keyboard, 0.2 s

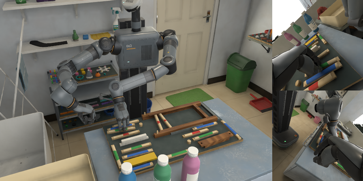R -275 764 962, -1 100 0, 93 1 36, 4, tips 17 37 124, 24 57 125, 6 57 125, -13 40 66. L -103 824 978, 1 100 -3, -35 4 93, 5, tips 17 -36 124, 24 -57 125, 6 -58 125, -13 -41 66. Base. Camera 1748, -1 52 86, 100 2 0

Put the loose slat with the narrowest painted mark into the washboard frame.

R> x1 L> r4 x1
